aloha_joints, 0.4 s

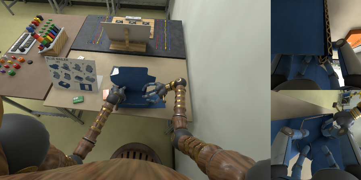R joints -20 15 25 69 48 -99 -53, 589 1 102, -17 82 -55, 70 50 52, 67, tips 0 -43 179, 43 0 179, 0 43 179, -45 0 179. L joints -39 -15 26 101 -8 -51 -19, 608 231 49, 63 5 -78, -62 63 -46, 46, tips 0 34 179, 38 -1 179, 0 -32 178, -35 0 179. Torso joints 572. Base. Camera 99 11 1019, 49 8 -87, 16 -99 0
[-0.678, -0.263, 0.454, 1.768, -0.142, -0.891, -0.339, 0.24, 0.000, 0.034, 0.179, 0.038, -0.001, 0.179, 0.000, -0.032, 0.178, -0.035, 0.000, 0.179, -0.342, 0.269, 0.441, 1.205, 0.839, -1.736, -0.929, 0.34, 0.000, -0.043, 0.179, 0.043, 0.000, 0.179, 0.000, 0.043, 0.179, -0.045, 0.000, 0.179, 0.572, 0.000, 0.000, 0.000]

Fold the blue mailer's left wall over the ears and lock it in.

[-0.677, -0.267, 0.447, 1.779, -0.147, -0.899, -0.332, 0.30, 0.000, 0.041, 0.179, 0.042, 0.000, 0.179, 0.000, -0.041, 0.179, -0.041, 0.000, 0.179, -0.355, 0.232, 0.449, 1.261, 0.889, -1.720, -0.949, 0.46, 0.000, -0.066, 0.182, 0.049, 0.000, 0.179, 0.000, 0.049, 0.179, -0.050, 0.000, 0.179, 0.571, 0.000, 0.000, 0.000]
